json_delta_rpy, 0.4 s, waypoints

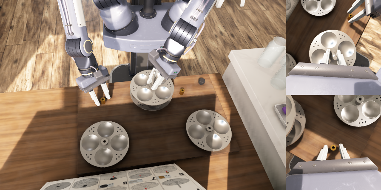R 480 -234 33, 34 25 -91, 59 -81 0, 38. L 465 -41 98, 19 -37 -91, -89 -45 0, 22. Base. Camera 959 -162 754, -56 10 -82, 10 99 6

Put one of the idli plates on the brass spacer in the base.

{"right": {"position": {"x": 0.1, "y": 0.4, "z": -2.1}, "rotation": {"roll": 0.0, "pitch": -0.1, "yaw": 0.0}}, "left": {"position": {"x": -0.7, "y": 0.5, "z": -2.7}, "rotation": {"roll": 0.2, "pitch": -0.2, "yaw": 0.0}, "grip": 0.13}, "base": {"forward": 0.0, "left": 0.1, "turn_left": 0.0}}
